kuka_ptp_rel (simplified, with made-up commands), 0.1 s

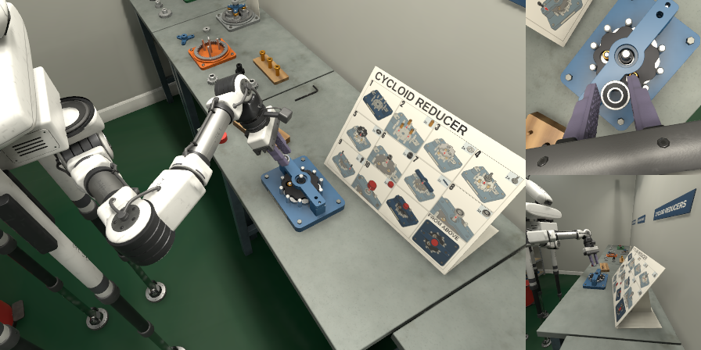R joints 82 101 -78 128 79 -88 -98, 676 -165 127, 38 -26 -89, -58 -82 0, 31. Torso joints 596. Base. Camera 411 -754 846, 21 60 -77, 90 -42 -9

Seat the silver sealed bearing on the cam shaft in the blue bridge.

PTP_REL {A1 0.48, A2 -0.92, A3 -0.63, A4 -1.69, A5 -0.49, A6 1.30, A7 -3.64}
GRIP(20.6)
